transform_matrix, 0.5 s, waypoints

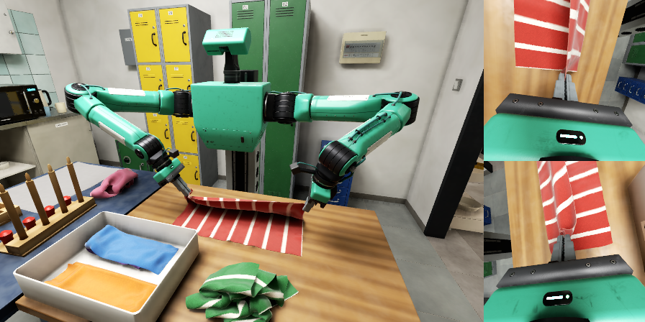R 425 -62 91, -9 58 -81, 99 0 -11, 3. L 433 368 107, -26 -28 -92, -96 4 26, 2. Base. Camera 1081 338 516, -89 -25 -38, -27 96 0
right matrix: 0.066 0.994 -0.089 0.425 0.815 -0.002 0.579 -0.062 0.576 -0.111 -0.810 0.091; gripper: 0.003
left matrix: 0.035 -0.964 -0.263 0.433 -0.960 0.040 -0.276 0.368 0.277 0.262 -0.925 0.107; gripper: 0.002
base: 0.000 0.000 0.000

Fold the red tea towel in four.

right matrix: 0.059 0.995 -0.080 0.461 0.822 -0.003 0.569 -0.063 0.566 -0.099 -0.818 0.070; gripper: 0.005
left matrix: 0.057 -0.951 -0.303 0.470 -0.953 0.038 -0.302 0.370 0.299 0.306 -0.904 0.077; gripper: 0.000
